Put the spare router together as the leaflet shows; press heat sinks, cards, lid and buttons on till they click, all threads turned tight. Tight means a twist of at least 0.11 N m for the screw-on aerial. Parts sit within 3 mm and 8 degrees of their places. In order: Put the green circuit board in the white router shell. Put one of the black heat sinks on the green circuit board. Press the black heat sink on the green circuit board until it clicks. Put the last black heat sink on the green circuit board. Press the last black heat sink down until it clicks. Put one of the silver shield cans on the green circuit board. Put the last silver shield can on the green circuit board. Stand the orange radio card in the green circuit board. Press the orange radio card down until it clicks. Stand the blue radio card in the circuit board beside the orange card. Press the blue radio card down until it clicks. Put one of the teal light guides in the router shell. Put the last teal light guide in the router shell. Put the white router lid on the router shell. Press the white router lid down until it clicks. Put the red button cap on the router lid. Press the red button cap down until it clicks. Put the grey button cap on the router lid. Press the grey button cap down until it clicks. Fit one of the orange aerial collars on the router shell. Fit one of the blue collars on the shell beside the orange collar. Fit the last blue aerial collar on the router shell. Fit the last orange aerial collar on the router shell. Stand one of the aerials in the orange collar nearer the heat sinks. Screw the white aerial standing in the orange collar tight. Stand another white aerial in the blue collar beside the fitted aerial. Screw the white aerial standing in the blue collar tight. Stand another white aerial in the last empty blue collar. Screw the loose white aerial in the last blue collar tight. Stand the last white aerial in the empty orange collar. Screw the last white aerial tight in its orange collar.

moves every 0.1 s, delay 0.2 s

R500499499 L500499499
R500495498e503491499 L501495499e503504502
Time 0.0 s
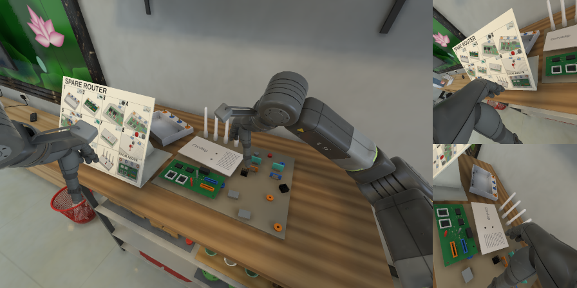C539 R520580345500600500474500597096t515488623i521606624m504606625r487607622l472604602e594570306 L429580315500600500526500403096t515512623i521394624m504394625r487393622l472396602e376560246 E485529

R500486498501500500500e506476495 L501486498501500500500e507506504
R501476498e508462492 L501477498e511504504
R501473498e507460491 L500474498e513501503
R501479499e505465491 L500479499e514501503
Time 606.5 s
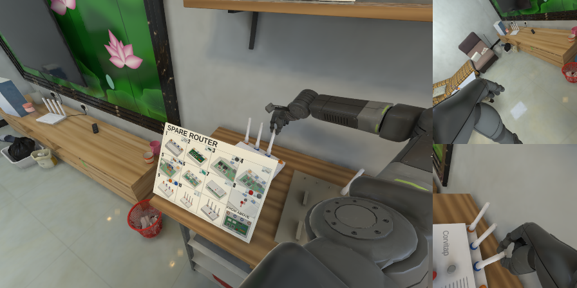C542 R565615403499600503496497600000t508539624i524554625m506545570r490542562l478540557e608549312 L373554217500600500576500435096t515512623i521394624m504394625r487393622l472396602e409535130 E461540

Rt510510496i496490495
Rt510511496i496489495
hold
Rt509513496
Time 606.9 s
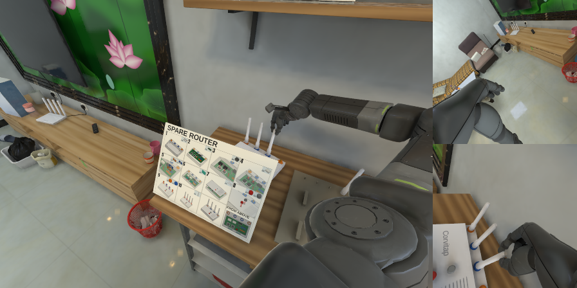C542 R565615403499600503496497600000t512536624i519557625m506545570r490542562l478540557e608549312 L373554217500600500576500435096t515512623i521394624m504394625r487393622l472396602e409535130 E461540

hold
R499500500t505499499i499502500
Rt503496499i498505500
Rt502496500
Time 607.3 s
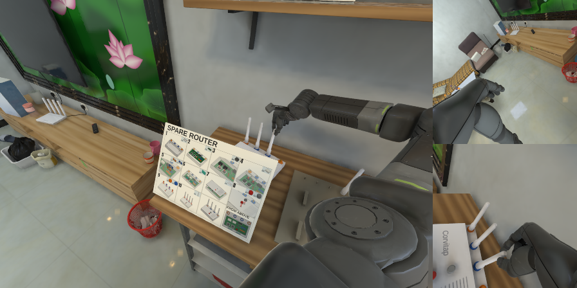C542 R565615403499600503496497600001t516535625i517557625m506545570r490542562l478540557e608549312 L373554217500600500576500435096t515512623i521394624m504394625r487393622l472396602e409535130 E461540

Rt497497500i503503500
Rt491500500i508500500
Rt488504500i511496500
Rt490506500i508494500
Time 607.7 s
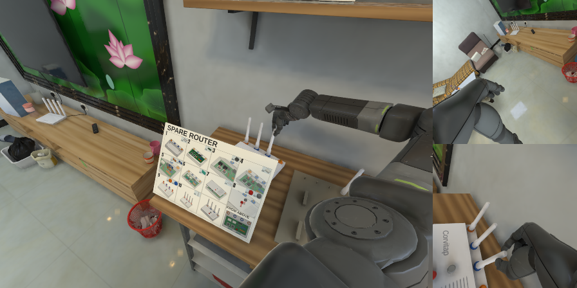C542 R565616403499600503496497600007t516531624i518562625m506545570r490542562l478540557e608549312 L373554217500600500576500435096t515512623i521394624m504394625r487393622l472396602e409535130 E461540

Rt498507499i503493499
Rt505510499i497490498
Rt509512498i494488496
Rt510507499i495491497
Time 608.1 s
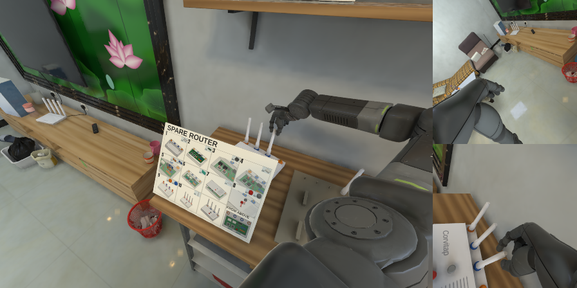C542 R565616403499600503496497600000t506538624i527555625m506545570r490542562l478540557e608549312 L373554217500600500576500435096t515512623i521394624m504394625r487393622l472396602e409535130 E461540

hold
Rt510507498
Rt510508497i496491496
Rt511509497
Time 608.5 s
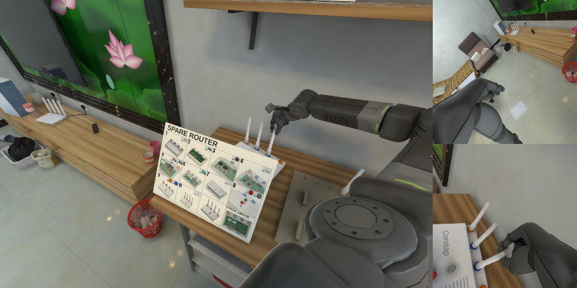C542 R565616403499600503495497600000t508539624i524555626m506545570r490542562l478540557e608549312 L373554217500600500576500435096t515512623i521394624m504394625r487393622l472396602e409535130 E461540

Rt511510496i496490495
Ri497489495
Rt511512496
Ri499488496
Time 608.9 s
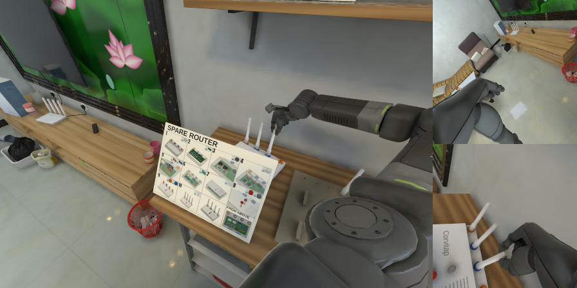C542 R565616403499600503495497600000t510537624i520556625m506545570r490542562l478540557e608549312 L373554217500600500576500435096t515512623i521394624m504394625r487393622l472396602e409535130 E461540

Rt507511496i500489496
Rt506504498i500496498
Rt506496500i500504500
Rt505494500i499506500
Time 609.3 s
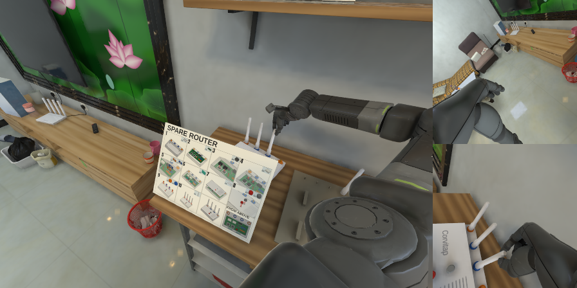C542 R566616403499600503496497600000t513537624i516556625m506545570r490542562l478540557e608549312 L373554217500600500576500435096t515512623i521394624m504394625r487393622l472396602e409535130 E461540

hold
Rt500498500
Ri501501500
Rt498500500
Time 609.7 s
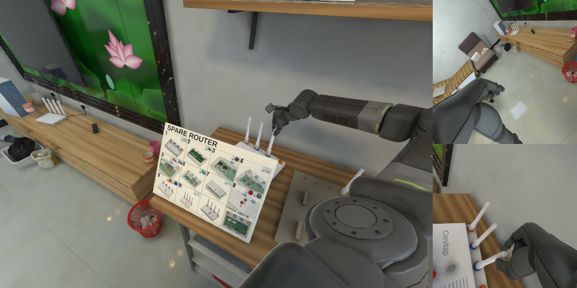C542 R565616403499600503496497600007t518531624i515562625m506545570r490542562l478540557e608549313 L373554217500600500576500435096t515512623i521394624m504394625r487393622l472396602e409535130 E461540

Rt500501500i499500500m500500501
Rt499500500i499501500m500500502r500500502l500500501
Rt498500500l500500502
R499500501500499499500t498496500i500504500m500500502
R498500500503494495500t499492500i500508500r500499501
R497502498507487489500m500499501l501499501
R496503496511480483500m500499501r500499501
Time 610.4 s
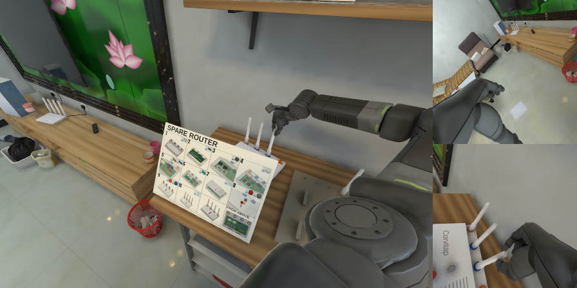C542 R565616403501600504493496600013t515528624i515566625m507545572r490542564l478540559e608549312 L373554217500600500576500435096t515512623i521394624m504394625r487393622l472396602e409535130 E461540

R495505495514474479500r500499501
R494505495516472477500m500499501e505498492
R495506495516471477500
R495506496516471476500
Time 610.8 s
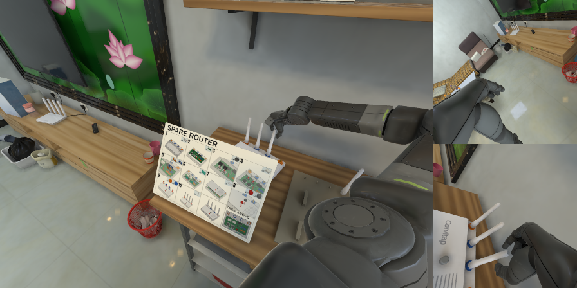C542 R565617402522594526460485590019t515523624i515571625m507544573r490540566l479539559e610548310 L373554217500600500576500435096t515512623i521394624m504394625r487393622l472396602e409535130 E461540

R497507495516471476500
R497507495516471476500
R498508495516471477500
R498519497514474479500
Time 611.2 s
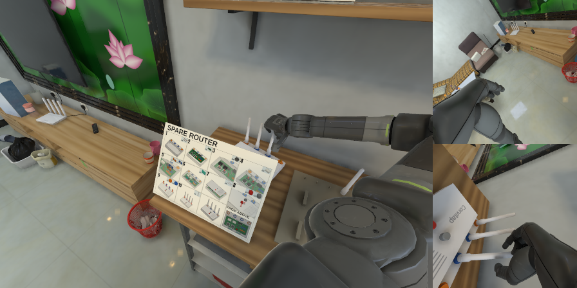C542 R564619401533579552428485568019t515523624i515571625m507544574r490540566l479539559e611547307 L373554217500600500576500435096t515512623i521394624m504394625r487393622l472396602e409535130 E461540

R500532498512478482500
R499548500508485488500
R499557502504493494500
R499549503
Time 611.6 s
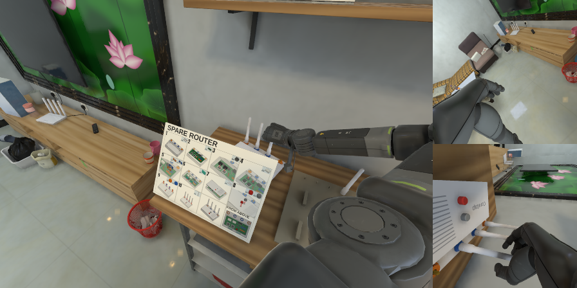C542 R564630401530557577407499537019t515523624i515571625m507544574r490540566l479539559e611553309 L373554217500600500576500435096t515512623i521394624m504394625r487393622l472396602e408535130 E461540

R500532502
R500514501
hold
hold
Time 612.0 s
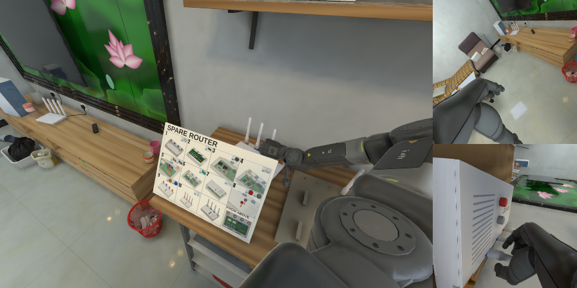C542 R564644402529556578406500535019t515523624i515571625m507544574r490540566l479539559e605557316 L373554217500600500576500435096t515512623i521394624m504394625r487393622l472396602e409535130 E461540

R499500500
hold
Rt500503500i500497500
Ri500496500
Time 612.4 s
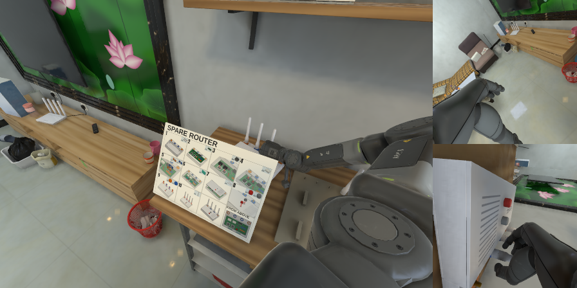C542 R564645402529556578406500535019t515523624i515571625m507544574r490540566l479539559e605558317 L373554217500600500576500435096t515512623i521394624m504394625r487393622l472396602e409535130 E461540

hold
Rt500503501i500496500
Ri500496500
Rt500503500i500496500
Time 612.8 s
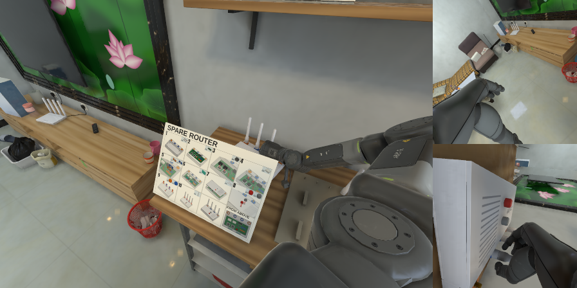C542 R564645402529556578406500535014t515526624i515567625m507544574r490540566l479539559e605558317 L373554217500600500576500435096t515512623i521394624m504394625r487393622l472396602e409535130 E461540

Rt500505500i500496500
Rt500505500i500496500
Ri500496500
Rt500503499i500497499
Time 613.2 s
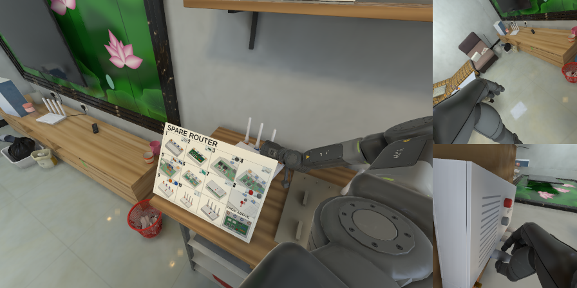C542 R564645402529556578406500535008t515530624i516562625m507544574r490540566l479539559e605558317 L373554217500600500576500435096t515512623i521394624m504394625r487393622l472396602e409535130 E461540

Rt501515495i502486495m500500498r500500498l500500499
Rt502526490i504476490m500500497r500500497l500500497
Rt503530487i506472486m500500497
Rm500500497r500500497l501501497
Rt503530487i505472486m500500497r500500497
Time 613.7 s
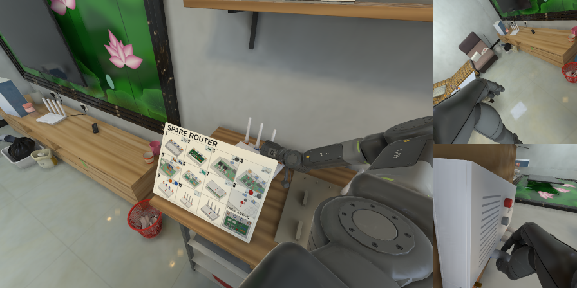C542 R564645402529556578406500535004t515533624i516560625m507544570r490540562l479540556e605558317 L373554217500600500576500435096t515512623i521394624m504394625r487393622l472396602e409535130 E461540

Rm500500497l501501498
Ri505472487m500500497r500500497l500500498
hold
R498500501500506500500m500500497r500501497l500500498
R497500502500513500500
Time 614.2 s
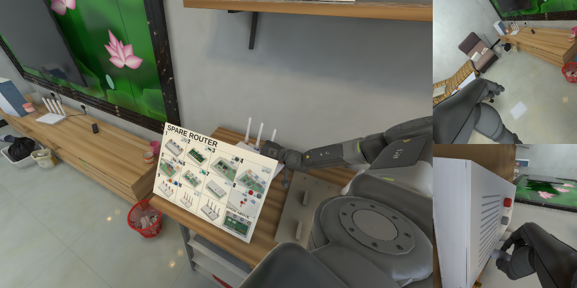C542 R564645402530556578407499536004t516533624i517560625m507544567r490540559l479540554e605558317 L373554217500600500576500435096t515512623i521394624m504394625r487393622l472396602e409535130 E461540

R496501502500518499500m500500497l500501498
R496501503500520499500m500501498r499501499
R497501503499520499500
R497502503499521500500
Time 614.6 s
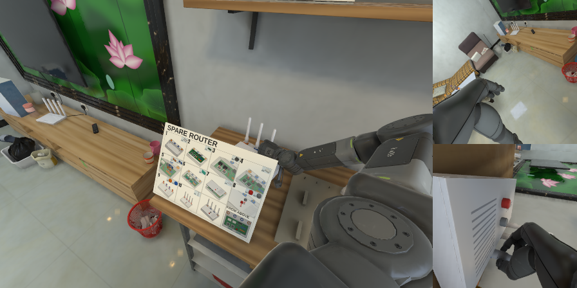C542 R564645402547556569418499557005t515532624i517559625m507544563r490542557l478541551e602559321 L373554217500600500576500435096t515512623i521394624m504394625r487393622l472396602e409535130 E461540

R497502503499521500500t504530487r500501499
R497502503500520500500
R498501503500520499500t506531486r500501499
R498501503500520499500
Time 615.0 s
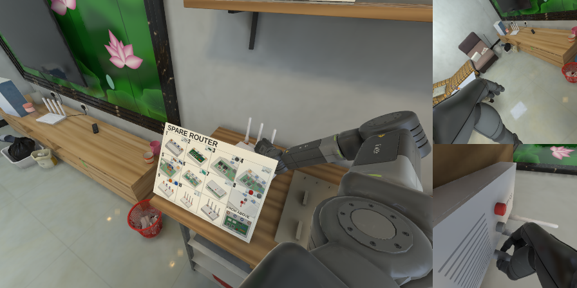C542 R564645403563556554436499576005t514532624i517559625m507545563r490542556l478541551e596561327 L373554217500600500576500435096t515512623i521394624m504394625r487393622l472396602e409535130 E461540

R498501503499520500500
R498502503499520500500
R499501502499515500500t507532486i504475488
hold
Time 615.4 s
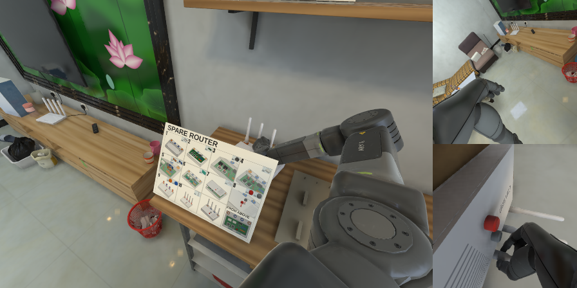C542 R564645403574556538455500589005t514531624i517558624m507545563r490543556l478541551e589563332 L373554217500600500576500435096t515512623i521394624m504394625r487393622l472396602e409535130 E461540

R500501500
hold
hold
R500499500500500500500
hold
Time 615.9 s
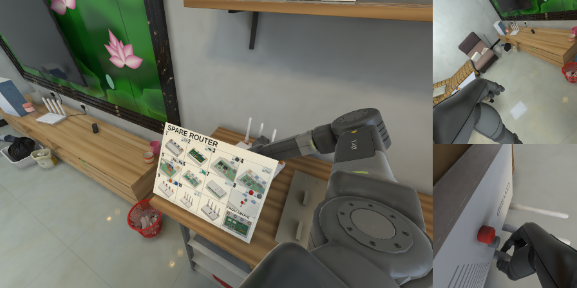C542 R564645402576556533460500592005t513531624i516558624m507545563r490543556l478541551e587564333 L373554217500600500576500435096t515512623i521394624m504394625r487393622l472396602e409535130 E461540

Rt509533485i505476489
hold
Rt506523491i503483493
R499500501t502507498i501495498
Rt500499500i500501500
Rt500499500
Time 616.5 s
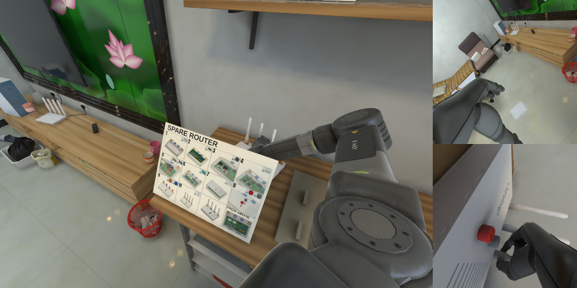C542 R564645403575556534459500591007t514530624i516558624m507545563r490543556l478541551e587564333 L373554217500600500576500435096t515512623i521394624m504394625r487393622l472396602e409535130 E461540

Rt500499500i500502501
Rt500499500i500502500
Rt501494499i500507500m500500502r500499502l500499502
Ri499509500m500498504r500499504
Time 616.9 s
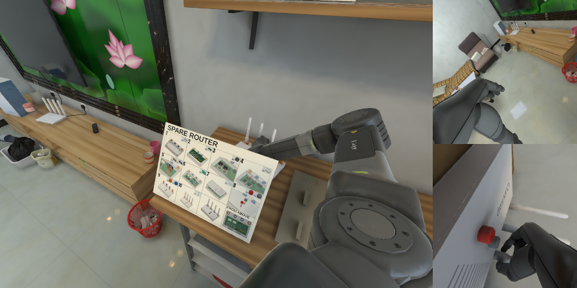C542 R564645403576556533460500592010t513528625i516561625m507545563r490543556l478541551e587564333 L373554217500600500576500435096t515512623i521394624m504394625r487393622l472396602e409535130 E461540

Rt501496500i499507501m500499507l500498505
Rt501499501m499499507r500499506l500499503
Rt501501500m499500506
Rr500499505l501500502
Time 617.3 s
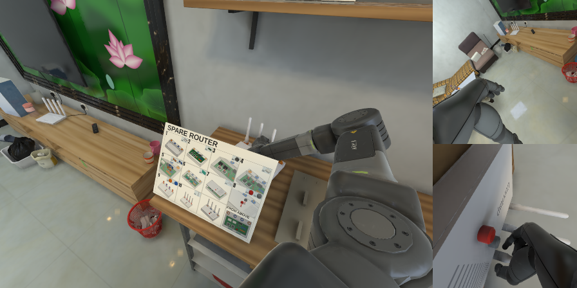C542 R564645403576556533460500592019t515523625i515570625m506543571r490541562l478539556e587564333 L373554217500600500576500435096t515512623i521394624m504394625r487393622l472396602e409535130 E461540

Rt500501500m500500502r500500502
Rr500500502
Rm500501501l500500502
Rl500500502
R496498497500495500500t500502500i500498500
R491495493500487500500t501510498i501490498m500500499r500500499l501500500
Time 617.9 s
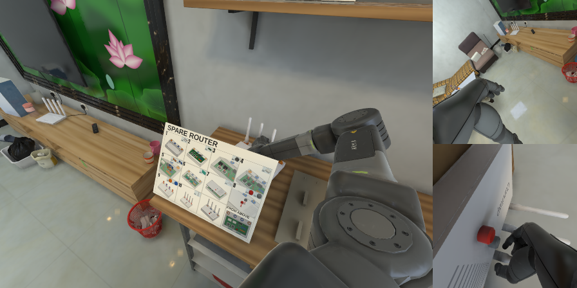C542 R563645403576556533460500592018t515524625i515570625m506543574r490540566l479539559e587564333 L373554217500600500576500435096t515512623i521394624m504394625r487393622l472396602e409535130 E461540

R488481488496480505500t500503500i500497500m500500501r500499500l500500501
R487461484490477512500t501508498i501492498m500500499r500500499l501500500
R496451482486481519500t501516495i502485495m500500497r500500497l500500498
R509457483484488522500t499497501i499502501m500500501r500500501l500500501
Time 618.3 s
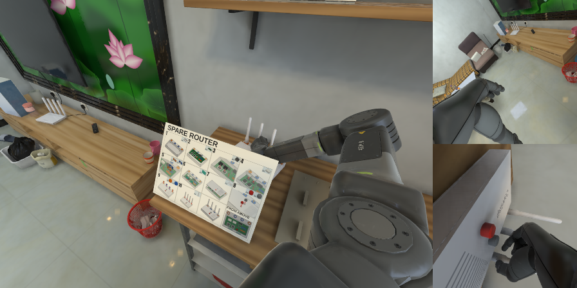C542 R560641400566560544444501583010t515529624i516565625m506543574r490540566l479539559e598559325 L373554217500600500576500435096t515512623i521394624m504394625r487393622l472396602e409535130 E461540

R521467485482494522500t499492502m500500502l500500501
R525475488482498521500r500500502
R525479490483499519500e518491467
R526482490484500518500e513495473
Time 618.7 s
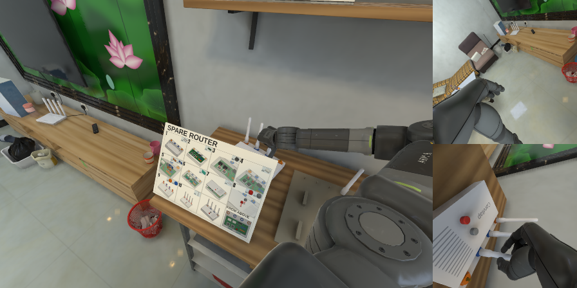C542 R563627393540584536432501573009t515530624i515564625m506544574r490540566l479539560e612554306 L373554217500600500576500435096t515512623i521394624m504394625r487393622l472396602e408535130 E461540

R533482486485501518500e514502468
R544481479484502519500e514504464
R552480473487502517500e513504462
R555482470492502513500e512504458
